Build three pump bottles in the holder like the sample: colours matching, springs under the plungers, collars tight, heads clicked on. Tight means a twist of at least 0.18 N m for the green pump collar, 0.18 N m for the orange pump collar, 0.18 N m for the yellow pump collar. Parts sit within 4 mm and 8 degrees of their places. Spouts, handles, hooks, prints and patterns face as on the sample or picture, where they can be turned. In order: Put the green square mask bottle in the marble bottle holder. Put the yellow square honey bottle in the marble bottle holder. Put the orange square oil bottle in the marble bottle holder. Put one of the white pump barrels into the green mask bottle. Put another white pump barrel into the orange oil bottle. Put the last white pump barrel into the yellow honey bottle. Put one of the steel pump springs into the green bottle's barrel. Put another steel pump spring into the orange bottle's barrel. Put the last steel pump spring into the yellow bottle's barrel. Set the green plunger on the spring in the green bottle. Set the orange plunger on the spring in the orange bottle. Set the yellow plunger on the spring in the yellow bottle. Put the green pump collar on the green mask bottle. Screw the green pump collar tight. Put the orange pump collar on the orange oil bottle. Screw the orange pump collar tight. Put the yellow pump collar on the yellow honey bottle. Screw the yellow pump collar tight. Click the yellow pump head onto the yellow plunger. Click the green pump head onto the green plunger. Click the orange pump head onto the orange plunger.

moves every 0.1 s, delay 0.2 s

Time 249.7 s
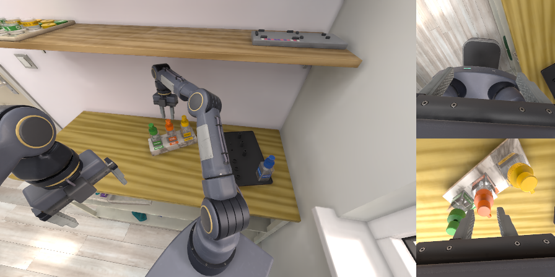C548 R452630411497599486598500482047e499575356 L437594284500600500559500581110e439533206 E446547

R536497530509500498540
R533501527508500498540
R524504519506500499527
R517506512e508506504
R508504505e503507504
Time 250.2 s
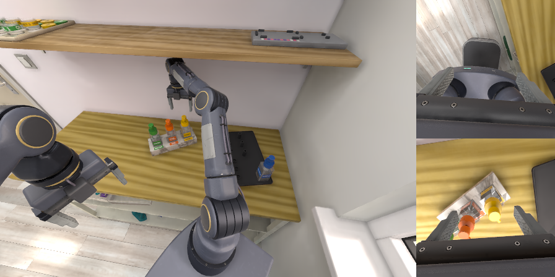C548 R467630424500600499598500482110e505575356 L437594284500600500559500581110e438533206 E446547

R503501501501500499500e501503502
hold
hold
hold
hold
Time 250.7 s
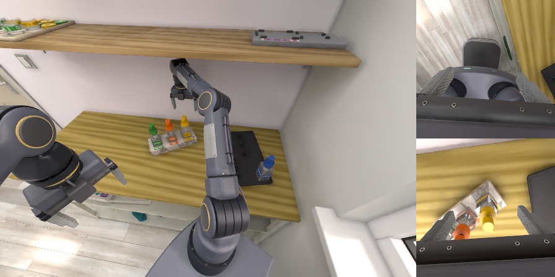C548 R470632426501600500598499482110e507576357 L437594284500600500559500581110e438533206 E446547

hold
hold
hold
R500499498
hold
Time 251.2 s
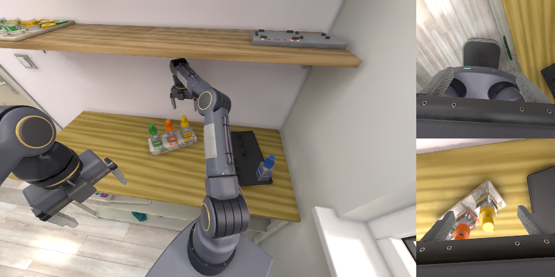C548 R469632426501600500598499482110e507576357 L437594284500600500559500581110e438533206 E446547

hold
hold
hold
hold
hold
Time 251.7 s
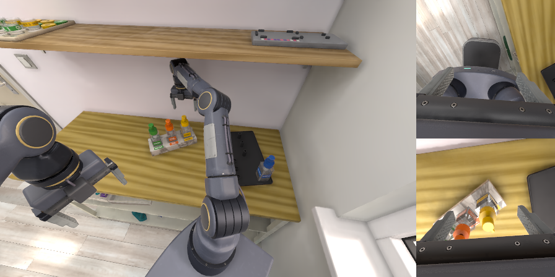C548 R469632426501600500598499482110e507576357 L437594284500600500559500581110e438533206 E446547

done
